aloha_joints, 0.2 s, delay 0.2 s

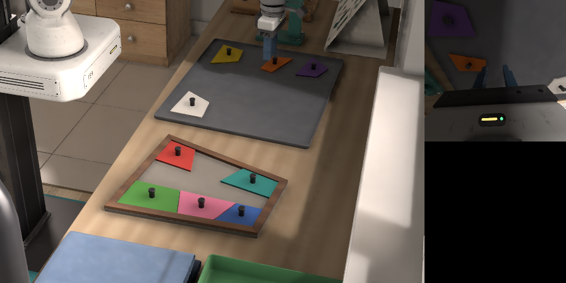R joints -27 46 92 0 42 35, 585 267 85, 0 0 -100, -14 -99 0, 34. Torso joints 542. Base. Camera 895 -1499 984, -22 80 -56, 96 27 1
[-0.470, 0.810, 1.607, 0.000, 0.726, 0.610, 0.31, 0.542, 0.000, 0.000, 0.000]

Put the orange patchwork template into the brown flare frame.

[-0.582, 0.921, 1.436, -0.002, 0.780, 0.759, 0.31, 0.542, 0.000, 0.000, -0.001]
